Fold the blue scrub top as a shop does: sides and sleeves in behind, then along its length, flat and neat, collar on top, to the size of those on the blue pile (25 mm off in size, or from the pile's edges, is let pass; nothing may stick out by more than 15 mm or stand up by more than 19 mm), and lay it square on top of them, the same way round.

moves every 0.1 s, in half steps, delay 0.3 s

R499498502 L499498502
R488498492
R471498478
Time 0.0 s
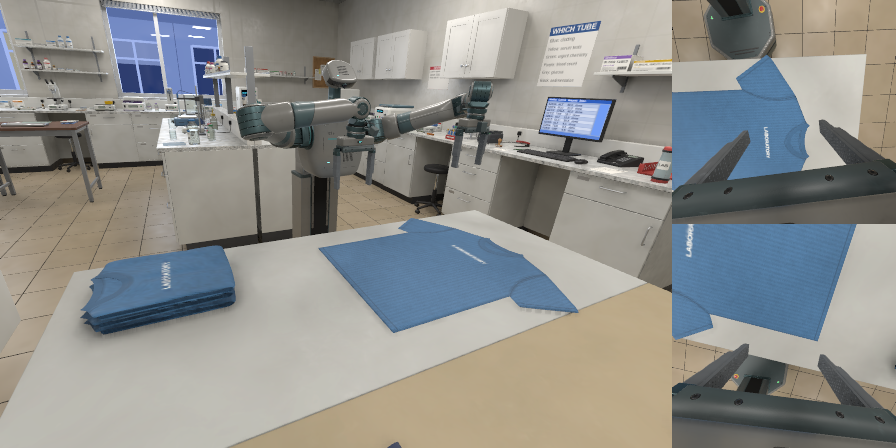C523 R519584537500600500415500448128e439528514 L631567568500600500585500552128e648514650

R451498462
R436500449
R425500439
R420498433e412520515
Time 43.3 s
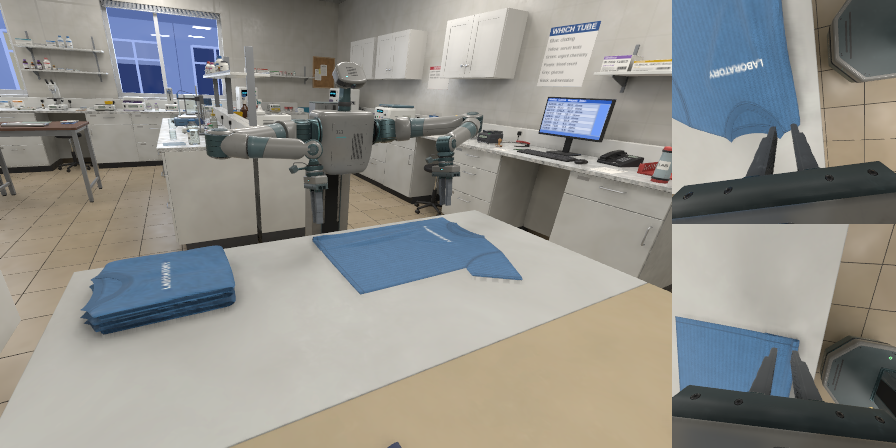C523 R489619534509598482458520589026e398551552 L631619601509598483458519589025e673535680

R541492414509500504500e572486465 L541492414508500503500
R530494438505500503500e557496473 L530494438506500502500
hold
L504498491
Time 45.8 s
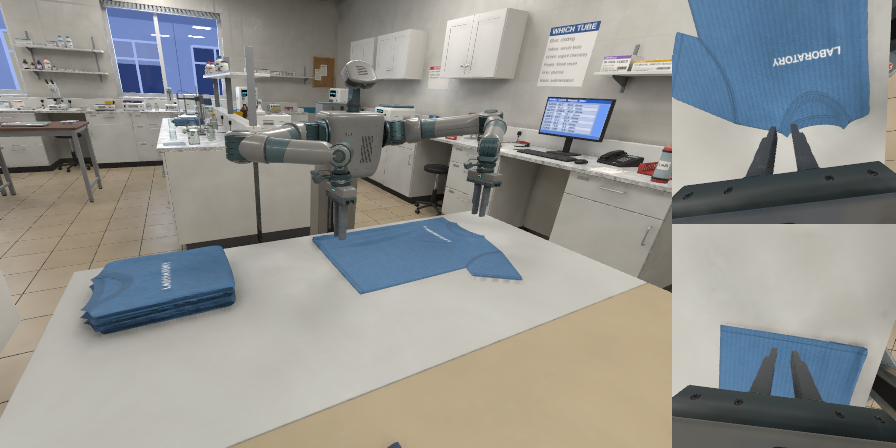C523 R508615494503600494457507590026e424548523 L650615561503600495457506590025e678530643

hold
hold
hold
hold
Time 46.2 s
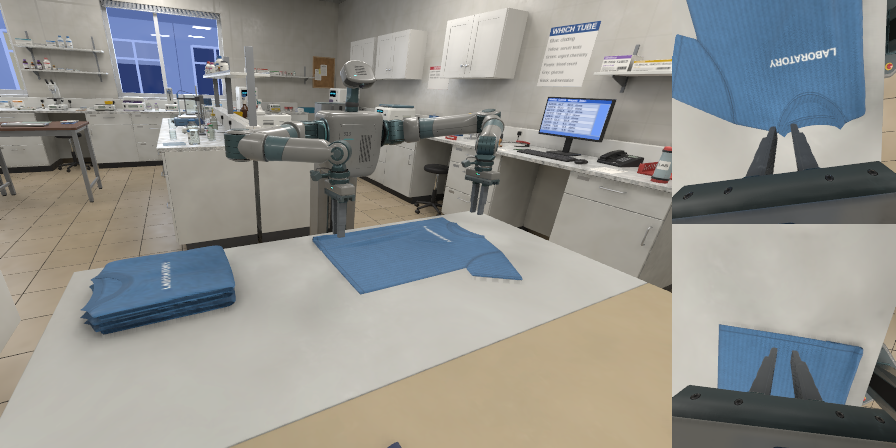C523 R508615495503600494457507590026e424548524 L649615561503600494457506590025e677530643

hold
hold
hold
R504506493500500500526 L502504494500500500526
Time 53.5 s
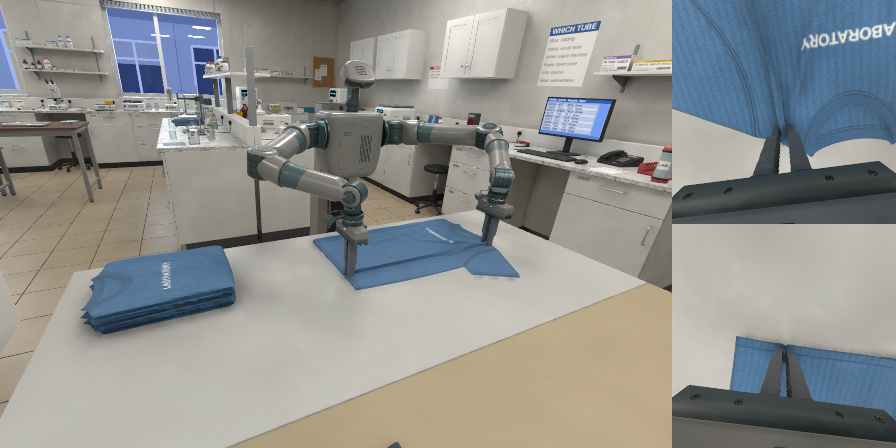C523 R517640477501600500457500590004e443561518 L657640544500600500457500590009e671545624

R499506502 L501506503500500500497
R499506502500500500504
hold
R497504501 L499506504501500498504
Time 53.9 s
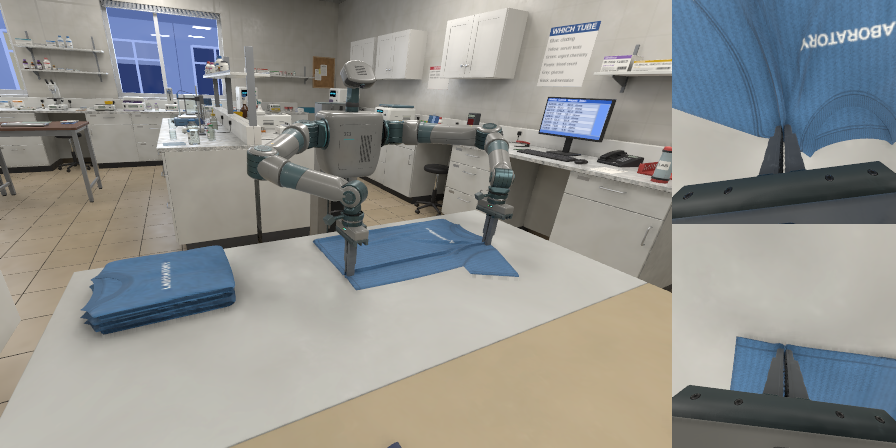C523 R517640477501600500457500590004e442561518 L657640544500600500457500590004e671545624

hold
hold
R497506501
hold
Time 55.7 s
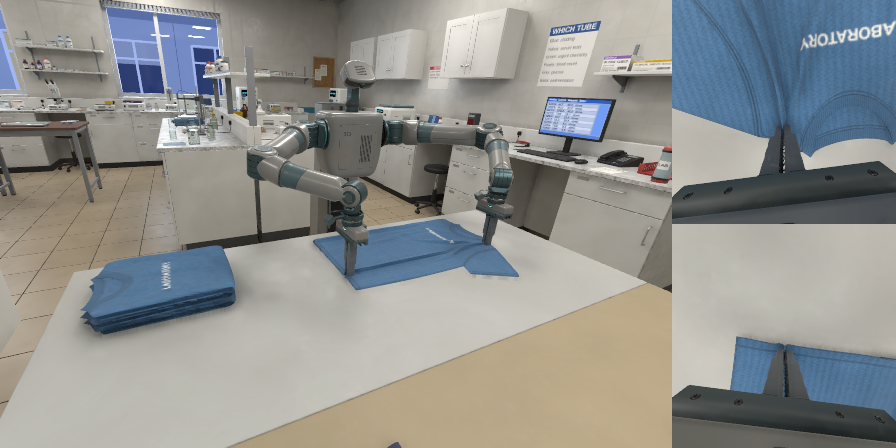C523 R517640477501600500457500590004e442561518 L657640544501600500457501590003e671544624

R488460518 L491460520
R488456521499500502500 L490456522501500503500
R487452523 L490452525
R488450525 L489450527
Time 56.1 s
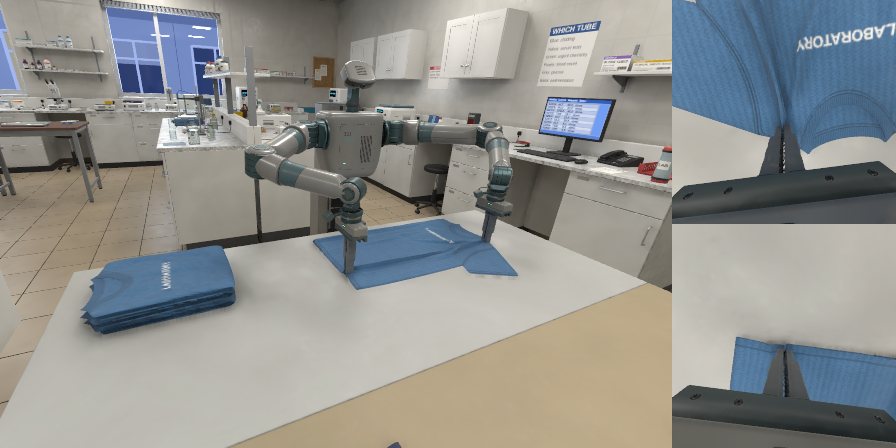C523 R516636479501600500457501590004e440559518 L656636546501600500457500590003e672542626

R485446529502500501500 L488446528
R484442530 L487442530
R482440534 L485438533
R482438534 L484436535
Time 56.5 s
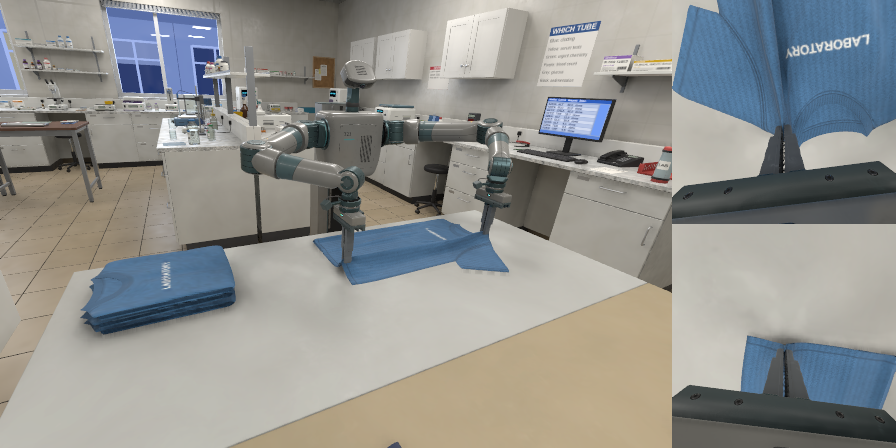C523 R514629483500600499457501590004e436555519 L654629550500600500457500590003e674539630

R481434535 L484434538e505468528
R481432538 L483432539e504464527
R480430540 L482430541
R479430541 L481430543
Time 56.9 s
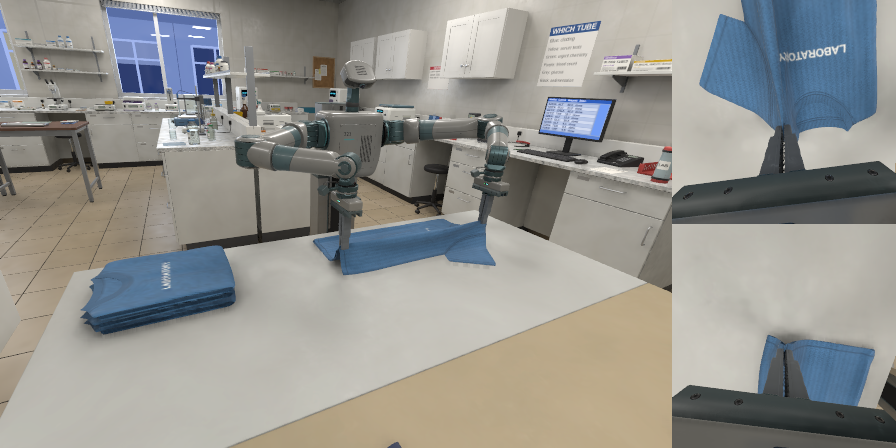C523 R511619488500600500457500590004e432551520 L652619555500600500457500590003e675534636

R478430543 L478430543
R479430546 L479430546
R476432549 L476434549
R475436551 L475436551
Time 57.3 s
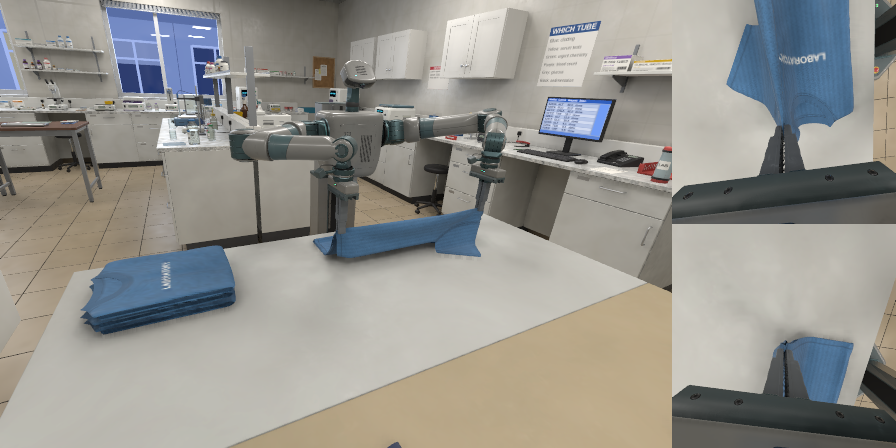C523 R508608494500600500457501590004e427546522 L649607562500600500457500590003e676528642

R473438554e477470513 L475438555
R472440556e477468513 L473440557e500472536
R472442559 L472442559
R471446560 L472446559
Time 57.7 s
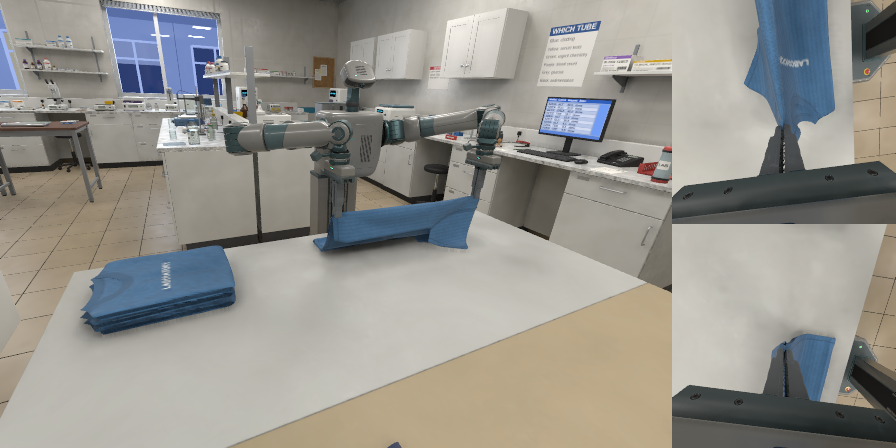C523 R505597502500600500457501590004e423541524 L645597570500600500457500590003e677524649

R470454559 L471454560
R471460557 L472460559
R472466559 L472466559
R472470559 L473472557
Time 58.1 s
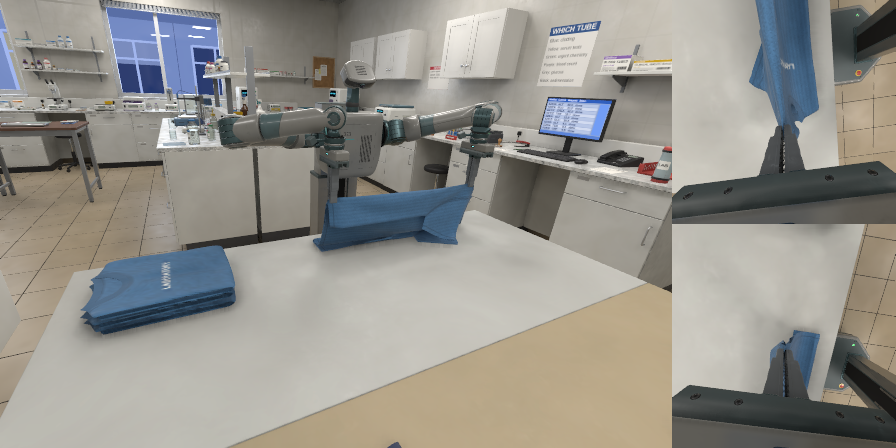C523 R500588512500600499457501590004e418537527 L641588579500600500457500590003e678520656

R473476557 L473476557
R473478554 L475478555e500492532
R475482551 L474480552
R476484549 L476484549
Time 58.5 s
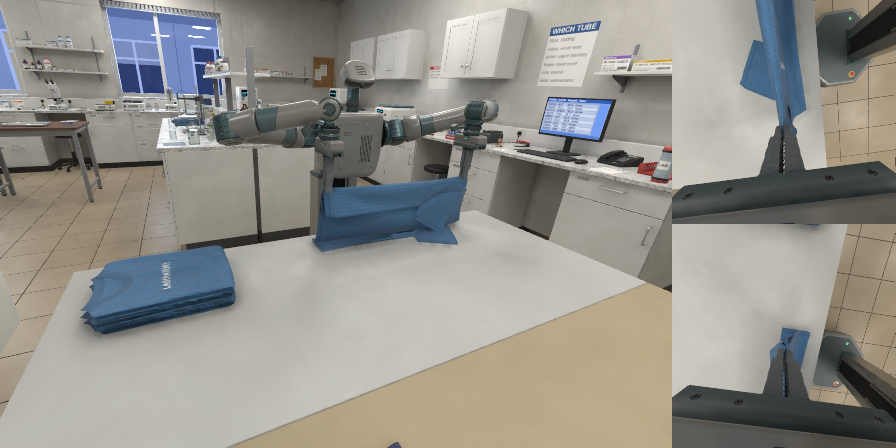C523 R496583521500600499457501590004e413535530 L637584588500600500457500590003e678520662

R477488545 L479488546
R479490541 L480490540
R484492535e489492509 L484492535
R485494529e492490509 L485494529
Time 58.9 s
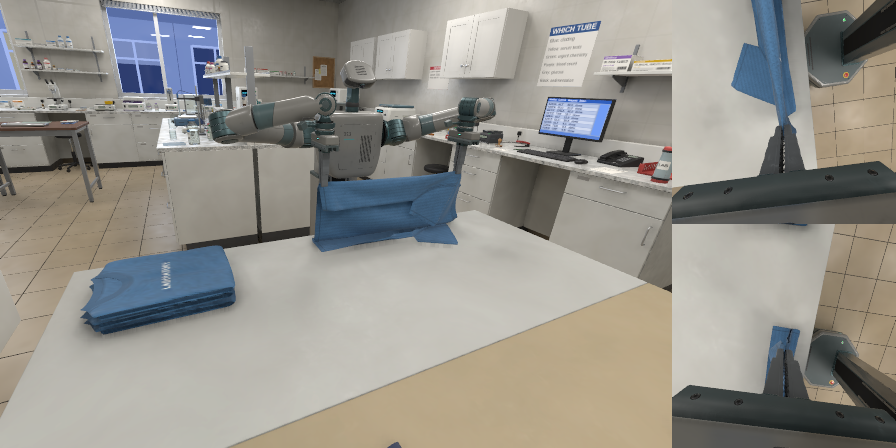C523 R492581529500600500457501590004e410534533 L633581596500600500457500590003e679519668

R489496519 L491496520
hold
hold
hold
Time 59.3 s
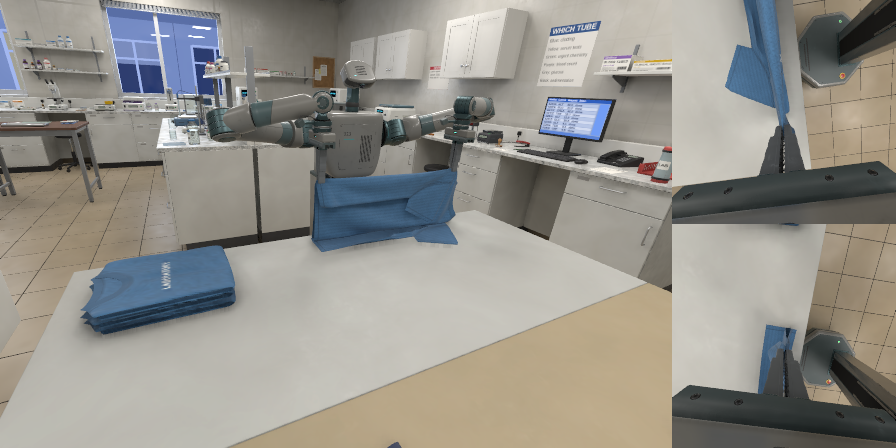C523 R490580533500600500457500590004e408533534 L631580600500600500457500590003e679519670

hold
hold
hold
hold
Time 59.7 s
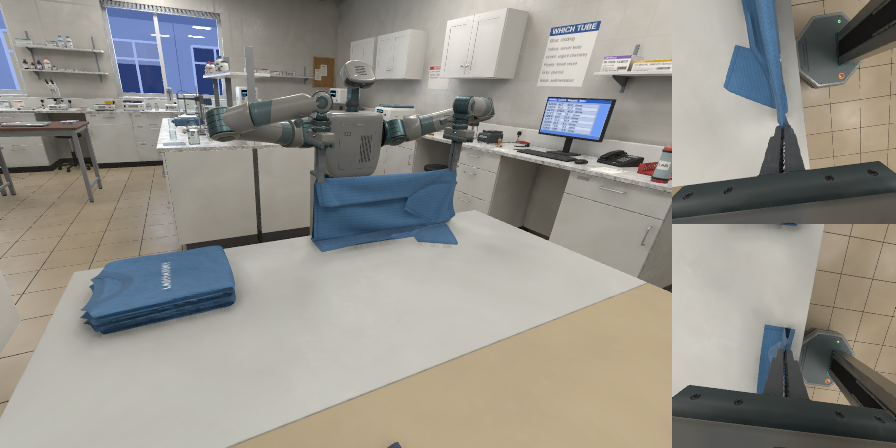C523 R490580534500600500457500590004e407533535 L630580601499600500457499590003e679519671

hold
hold
hold
hold
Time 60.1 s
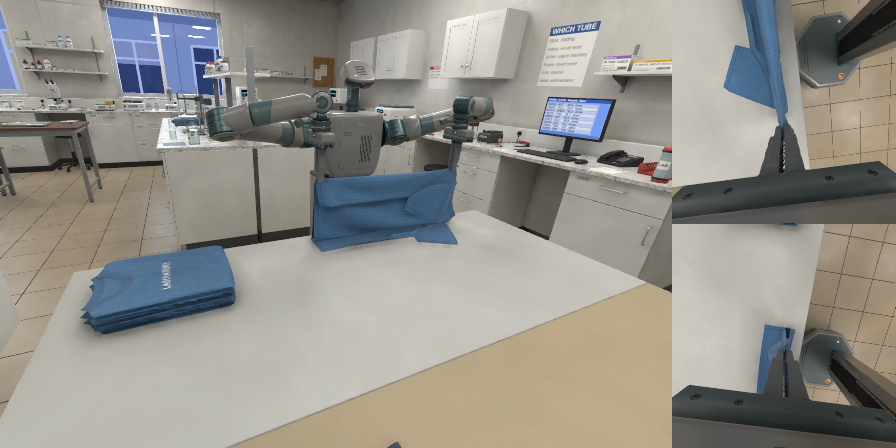C523 R490580534500600500457500590004e407533535 L630580601499600500457499590003e679519671

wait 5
R499490502 L499490502
R500478500 L500478500
R501464498 L501464498
R502456497 L502454497
R503446495 L503446495
R503440495499500502500 L503440492e490470490
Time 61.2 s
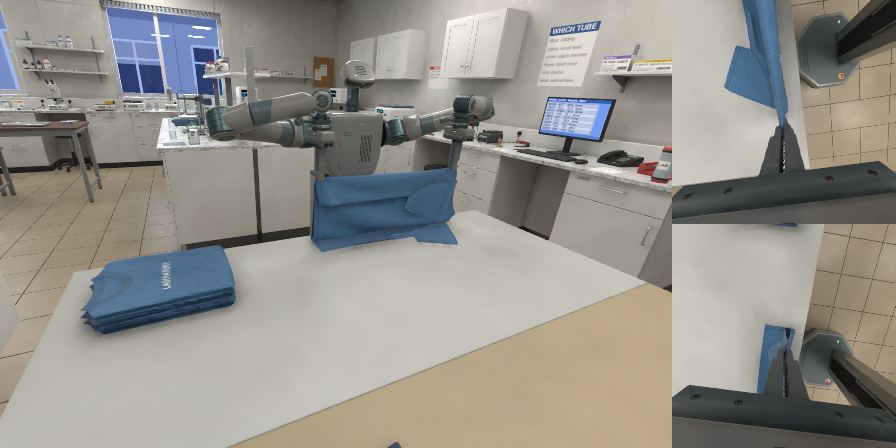C523 R490578534500600500457500590004e407533535 L630578601499600500457499590003e679519671

R503438495 L503438492e487466491
R503438495e517460500 L503438492
R503440495e510452507 L502440494
R502444494e507446512 L503444495
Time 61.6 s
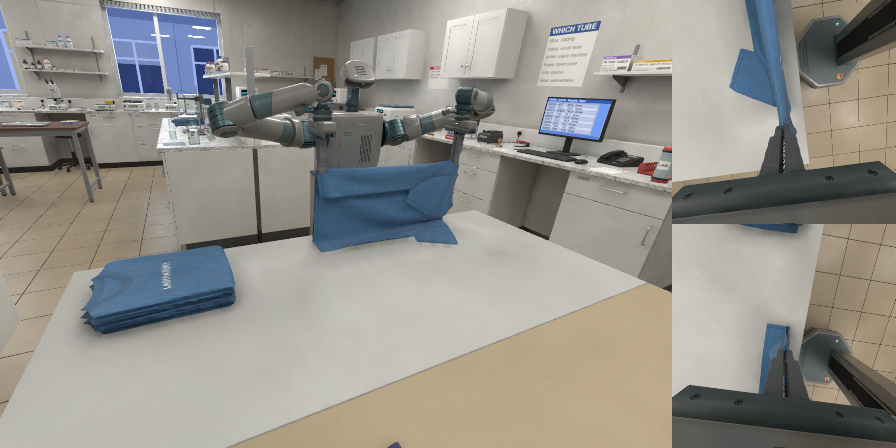C523 R490569532500600500457500590004e410528534 L631569600499600500457499590003e677514670

R502452497e507452512 L502452497499500497500
R501462498e506464509 L501462498
R500476500e504478505 L500476500
Re503490502
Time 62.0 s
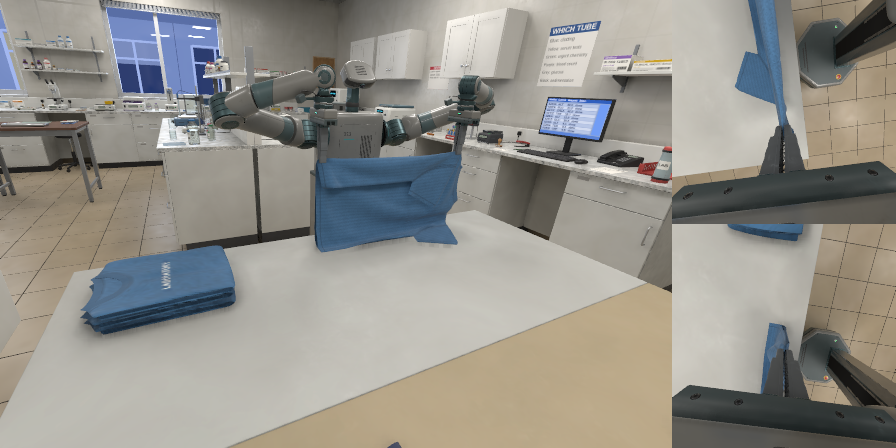C523 R491560531499600500457500590004e411520535 L632560598500600500457500590003e675510669

L500494500500500500500
hold
hold
R499498502
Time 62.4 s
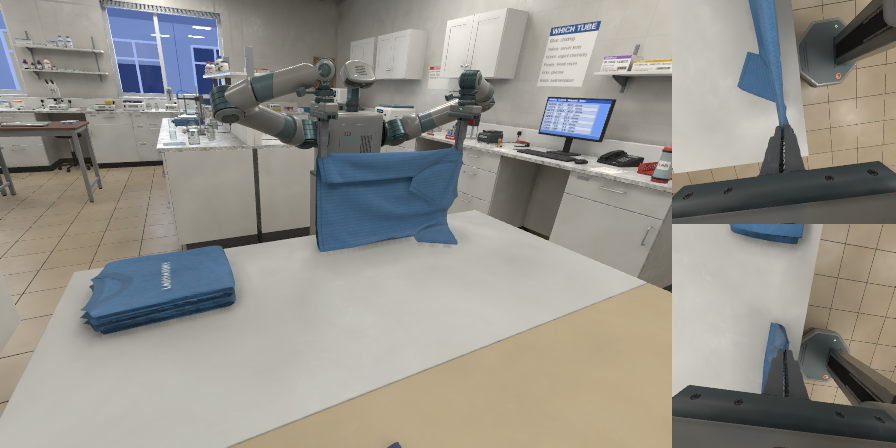C523 R491557531499600500457500590004e412517536 L632557598500600500457500590003e675508668

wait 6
R494500508 L496502509
R492506516 L493506517
R489512524 L488512525
R485518529501500498500 L484518530
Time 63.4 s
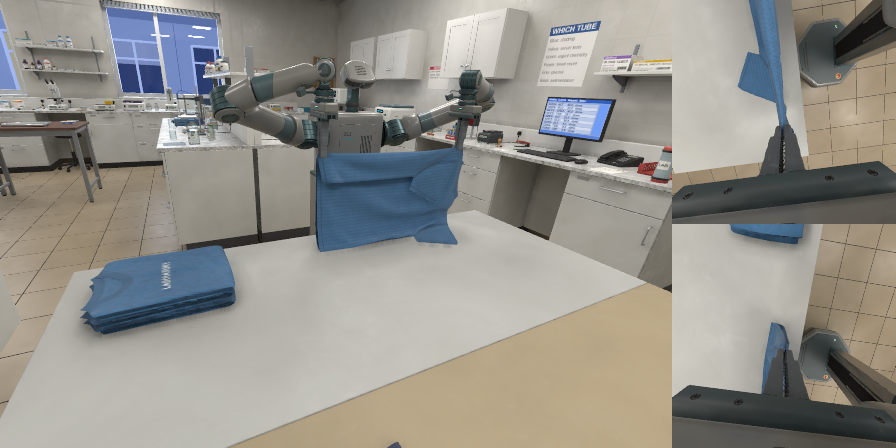C523 R491557531499600500457500590004e412517536 L632557598500600500457500590003e675508668

R485524529 L484524530
R485530529 L487532530499500502500
R487540523 L489540524
R491546520 L492548519
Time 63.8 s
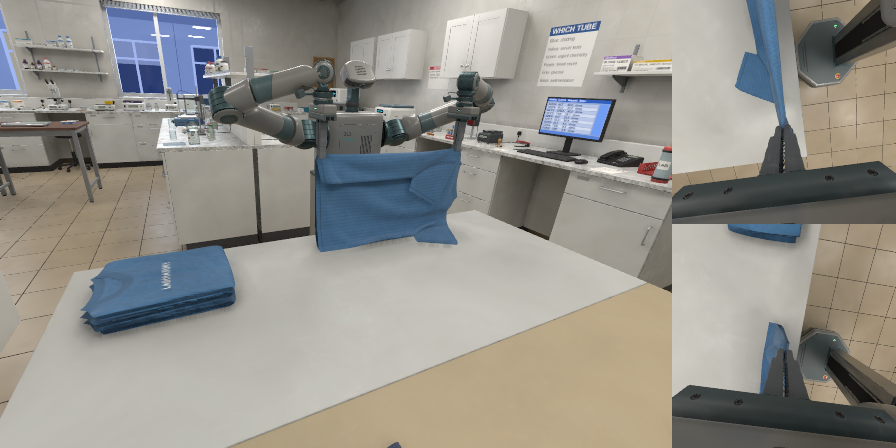C523 R490559534500600499457500590004e410518537 L630559601500600500457500590003e675510670

R494552513 L493554514
R494556508e490522500 L496556509
R498554503 L498554506
R499552502 L499552502
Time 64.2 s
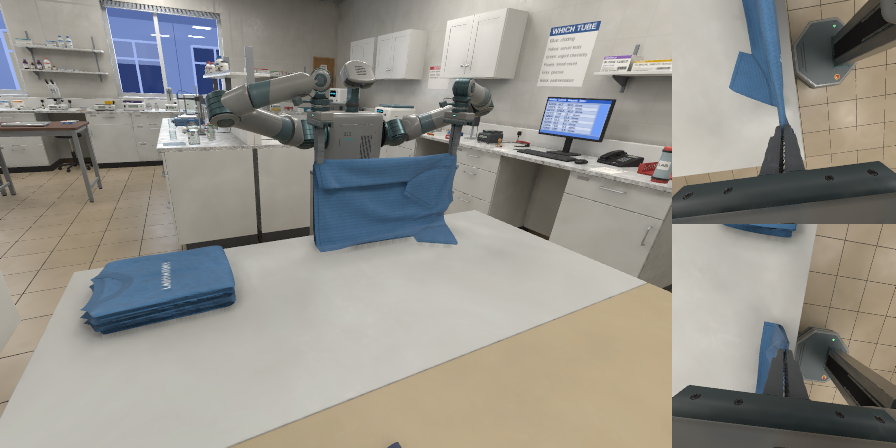C523 R488566538500600500457500590004e406523538 L628566605500600500457500590003e677514673

R500546500 L501546498
R502542497 L502542497e503512495
R501536496 L503534495
R501528496 L502528497
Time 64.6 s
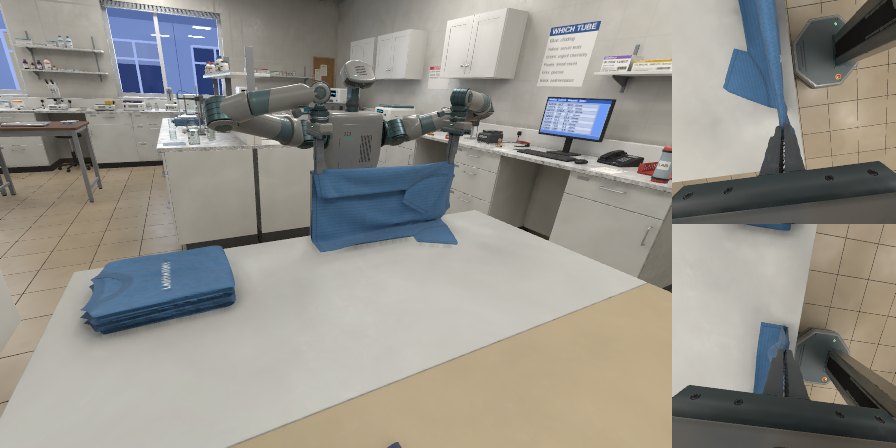C523 R488575538500600500457500590004e405526538 L628575606500600500457500590003e679518673

R499516497
R500506500
hold
hold
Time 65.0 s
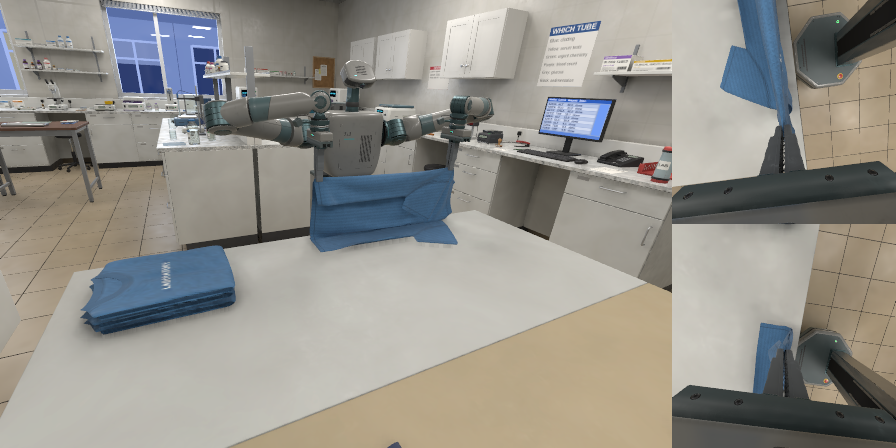C523 R488581537500600500457500590004e405529537 L629581604500600500457500590003e679520673

hold
hold
hold
hold
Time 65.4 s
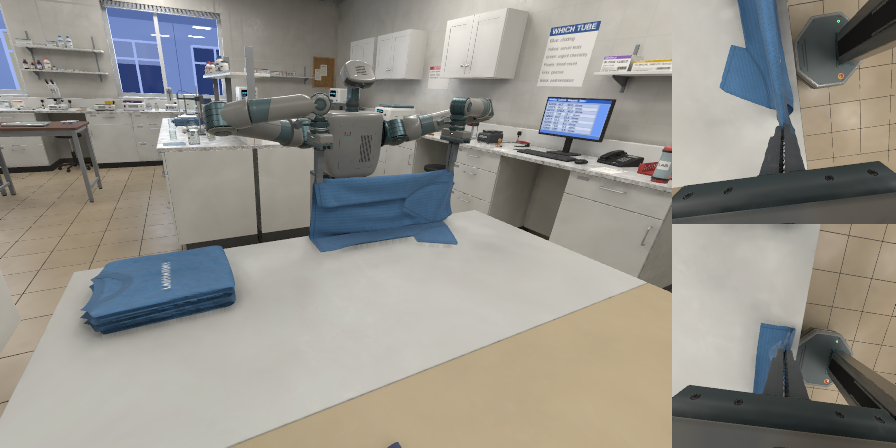C523 R488582537500600500457500590004e405529537 L629582604500600500457500590003e679520673

hold
hold
hold
L499500502
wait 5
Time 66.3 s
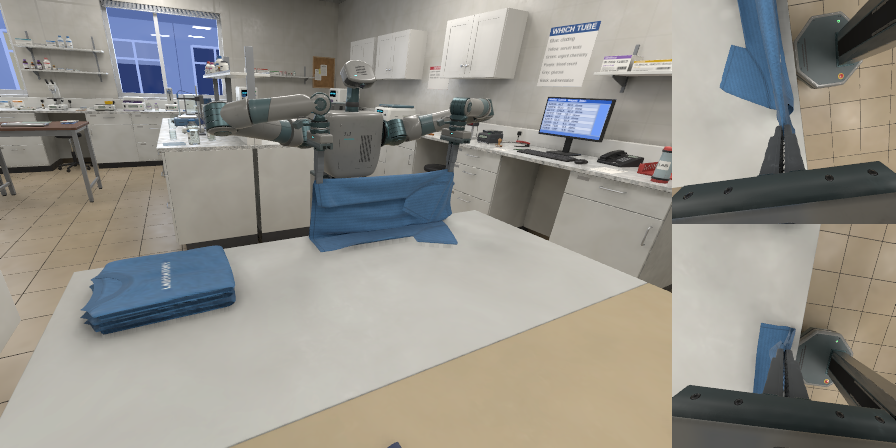C523 R488582537500600500457500590004e405529537 L629582604500600500457500590003e679520673

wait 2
R498508499502500501500 L502506501503500499500
R499516497503500502500 L504516498504500501500
R501524491507500504500 L506522495506500502500
R503524488507502504500 L507524490508500503500
R506522480509502504500 L510520485509500504500
R510518475509500504500 L513518477509500504500
R514516469511500505500 L516516470511500505500
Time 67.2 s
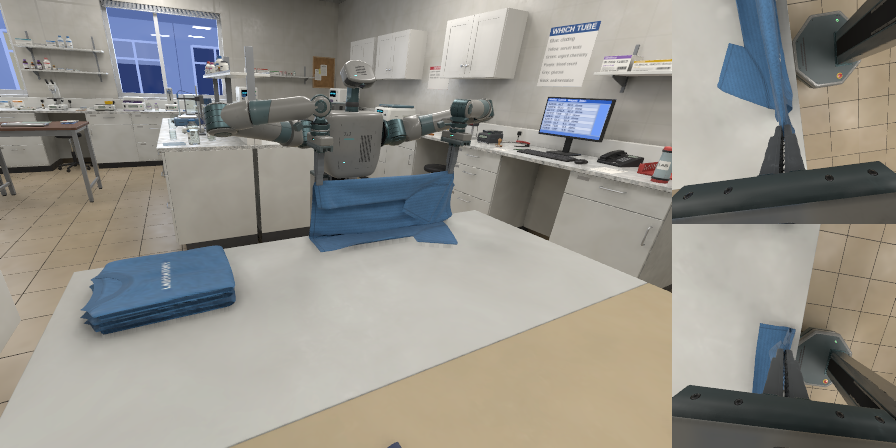C523 R488584536499600503457497590004e406531536 L629585604499600502457497590003e679521671

R518514464511500505500 L518514464511500505500
R518516464510500507500e537500477 L519516462511500505500
R518520464510500507500 L518520464511500505500e493498449
R515524467512500508500 L515526467511500505500
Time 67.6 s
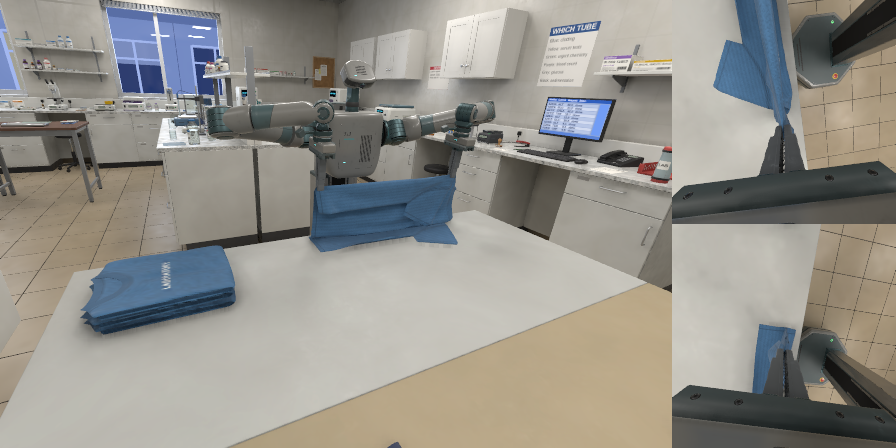C523 R490588532496600509458491590004e410532533 L631588600496600508458491590003e679522665

R514530469513500506500 L514530469513500506500
R513536470513500506500 L515536471513500506500
R514540473513500506500 L515538471513500506500
R514540473513500506500 L514540473514500505500
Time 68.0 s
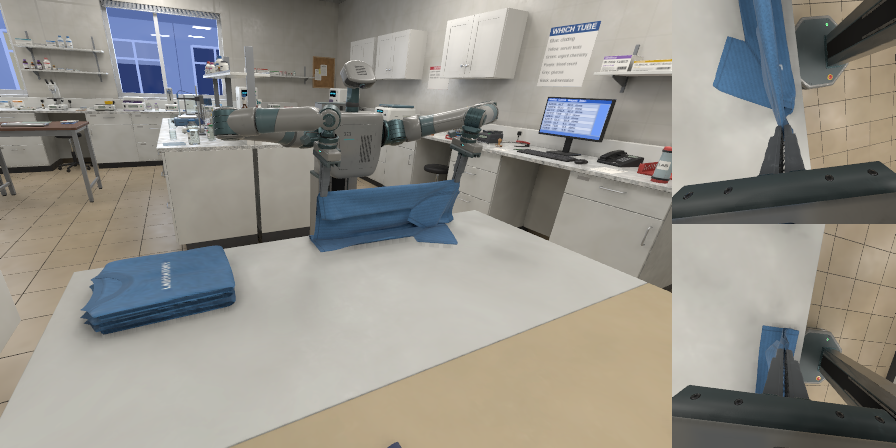C523 R493591526492599515458483589004e416533529 L634591593493599515458483589003e678522658

R512540475513500506500 L514540473514500505500
R514540473513500506500 L512540475513500506500
R512540472511500505500 L514538473511500505500
R514536473511500505500 L512536475511500505500
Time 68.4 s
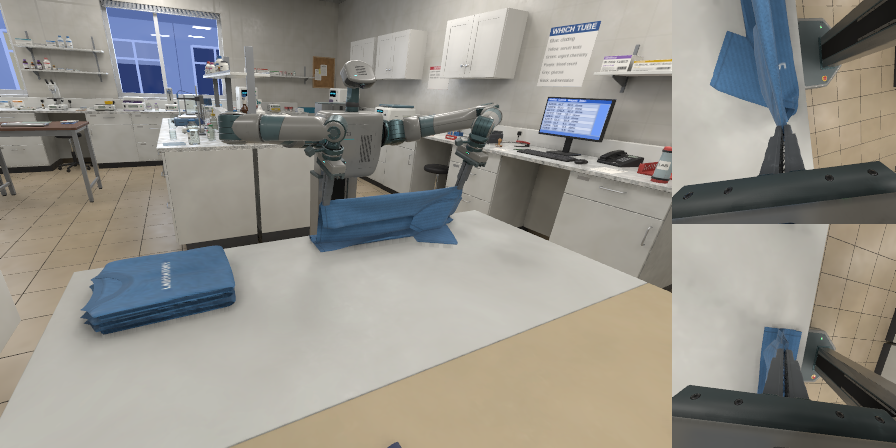C523 R496598521489597523459474588004e421536526 L637598588489597523459475587003e678525649

R512534475510500507500 L512536475511500505500
R511532476508500506500 L511534476509500504500
R510532478508500506500 L511532476509500504500
R510530478509500504500 L510530478509500504500e487514455
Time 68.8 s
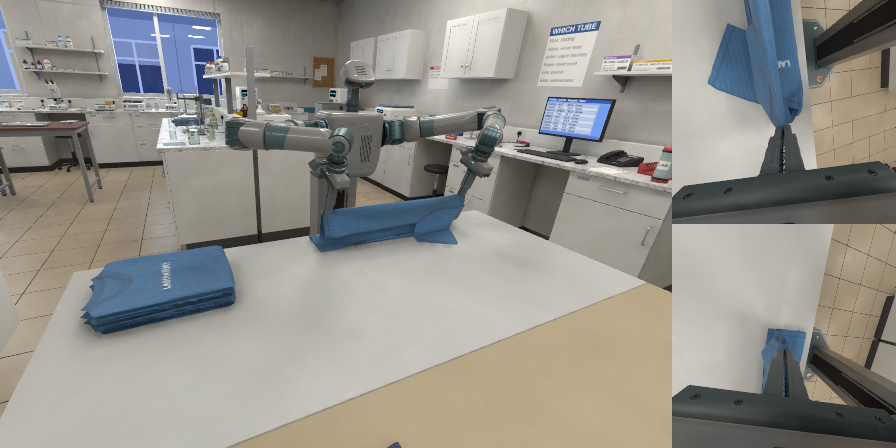C523 R498604516486594530460467585004e427540523 L639604584486594530460467585003e677528642

R508528481508500503500 L508526481508500503500
R507524483508500503500 L508524484508500503500
R507520486505500503500 L507520486506500502500
R504512491 L506514492
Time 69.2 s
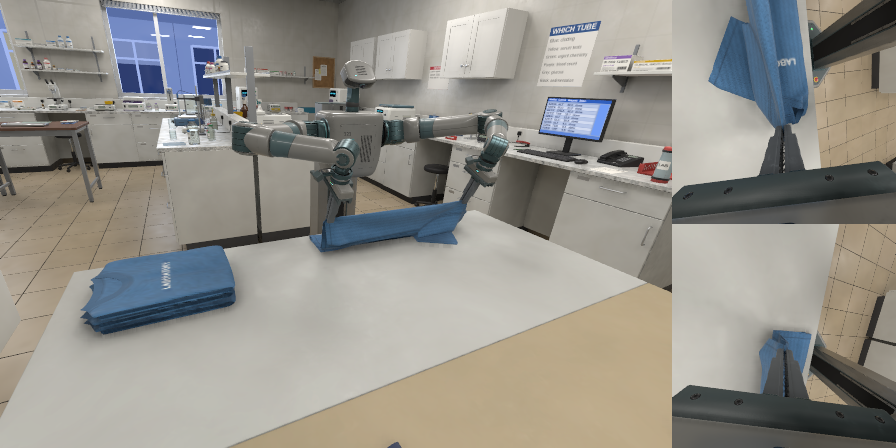C523 R500610512483592535461461583004e433543520 L641610579483592535461461583003e675531636

L502506497502500501500
R500500500
hold
hold
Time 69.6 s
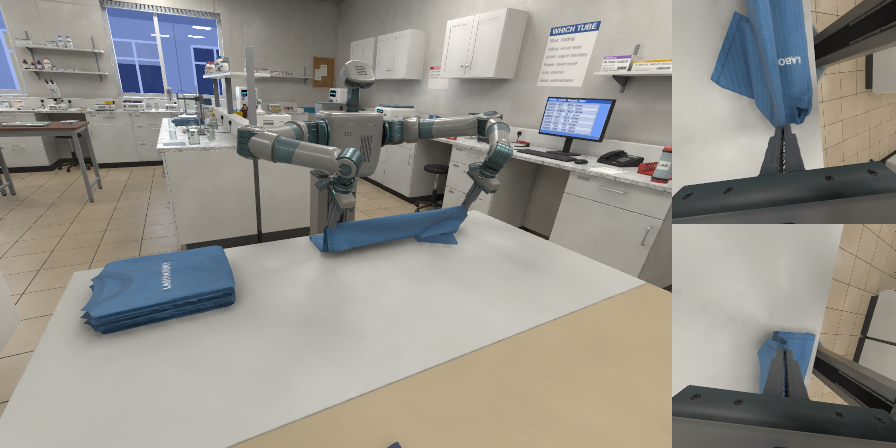C523 R501613509482591538462458582004e436544519 L642613577482591538461458582003e674533632

hold
hold
hold
hold
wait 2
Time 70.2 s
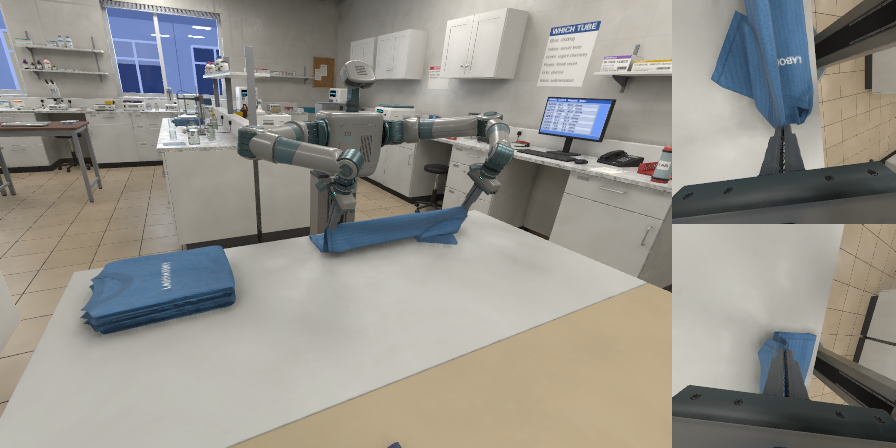C523 R501613509482591538462458582004e436544519 L642614577482591538461458582003e674533632

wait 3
R500504500502500501500 L501504498
R499510497e515500496 L502510497502500501500
R502518494503498502500 L503516492503500502500
R504520491504498501500 L504520491504500501500
R506520487 L507520486504500501500
R507520483504500501500 L510520482
R510518478 L511516476502500501500
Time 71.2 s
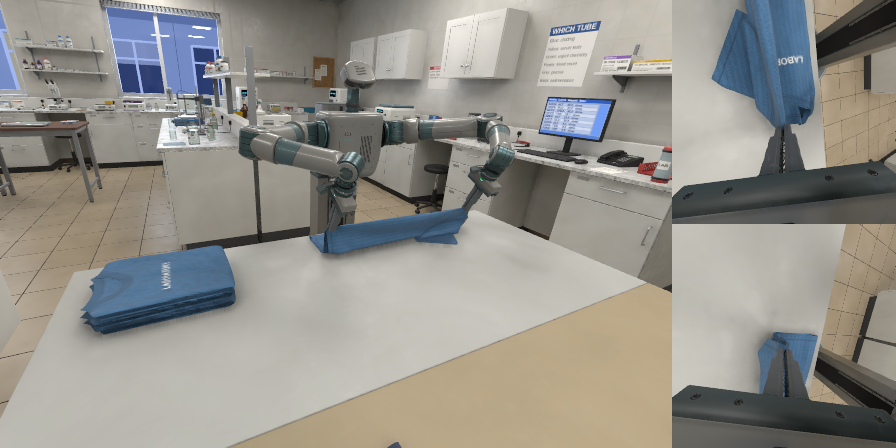C523 R501615508481590539462457582004e437544519 L643615576481590539461457581003e674534631

R512514472 L514514473
R516510465 L516510465
R521508459 L520508460e478508454
R522508457 L520508456
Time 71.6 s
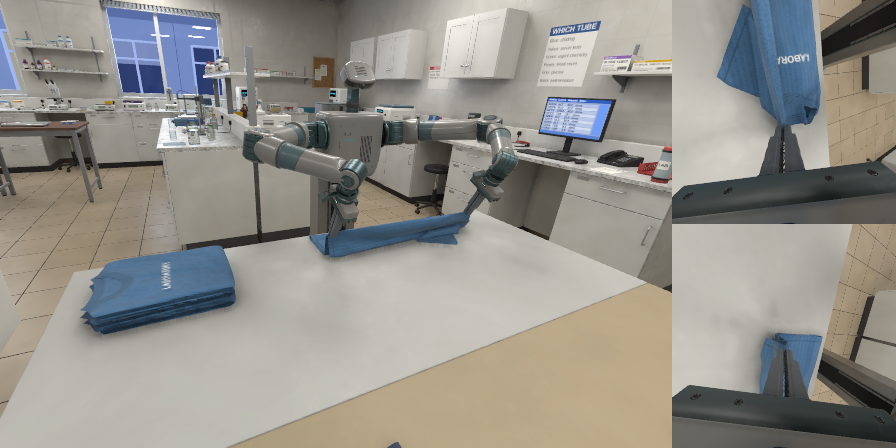C523 R503619505481589541462454580004e442547518 L644619572481589541462455581003e672537626

R521510454 L520510456
R520516456 L522514457
R519520457497500501500 L520518460
R517524461 L519524462497500498500
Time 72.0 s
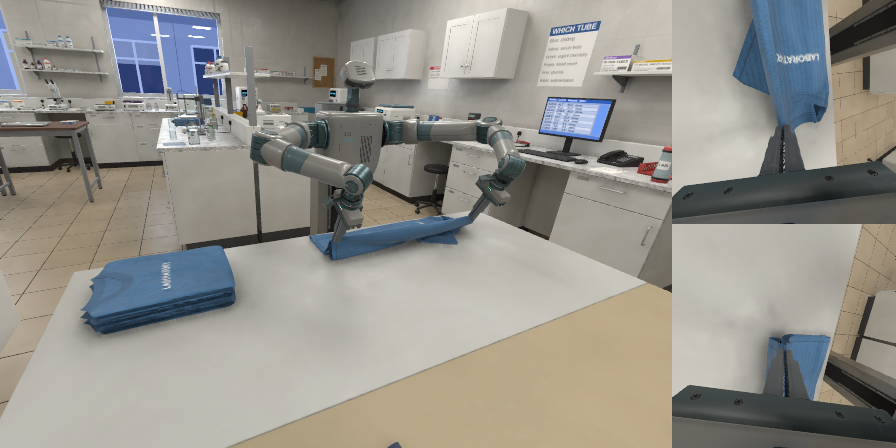C523 R507621497481589542462454580004e449548516 L648621565480589541462454580003e668538620

R516526465496500499500 L518528464
R515528467 L515528467
R516528470 L516530470
R514530473 L514530473497502498500
